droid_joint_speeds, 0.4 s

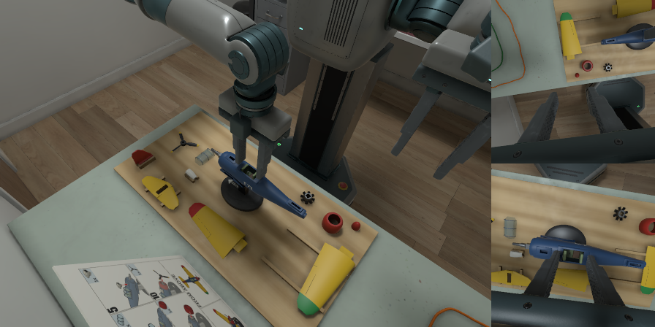R joints 99 2 -93 90 -81 87 -93, 544 115 949, -1 -1 -100, -1 100 -1, 48. L joints 131 65 -106 119 -65 101 -126, 454 368 1105, 0 0 -100, 0 -100 0, 54. Torso joints 644. Base. Camera 833 349 1427, -47 -40 -79, -67 74 2

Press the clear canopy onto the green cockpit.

[0.02, 0.36, 0.01, 0.65, 0.00, -0.03, 0.28, 0.63, 0.00, 0.00, 0.00, 0.00, 0.00, 0.00, 0.00, 0.58, 0.000, 0.000, 0.000, 0.000]
